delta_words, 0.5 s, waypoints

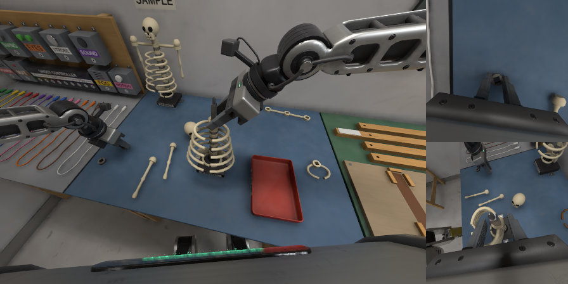R 4 251 268, -63 77 13, 21 0 98, 45. L -356 455 332, 9 97 24, 94 0 -34, 25. Base. Head -4 53. Camera 472, 0 80 60, 100 0 0

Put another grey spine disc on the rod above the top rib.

R right 13 up 9 near 2 tipaway 0 open 1 L right 2 up 15 close 25 B500500500 E500500
